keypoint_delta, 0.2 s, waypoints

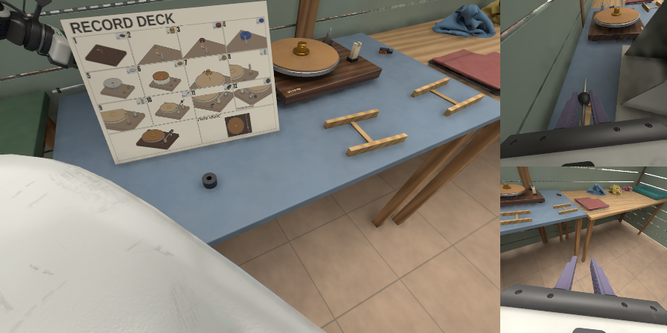R 674 252 -7, 17 58 79, 98 0 -22, 34. L -365 327 636, 57 66 48, 64 0 -77, 27. Base. Head 35 50. Camera 422, 0 77 64, 100 0 0

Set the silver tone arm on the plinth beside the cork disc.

R500500500 L486456477468498540498498495 B500500500 E499500
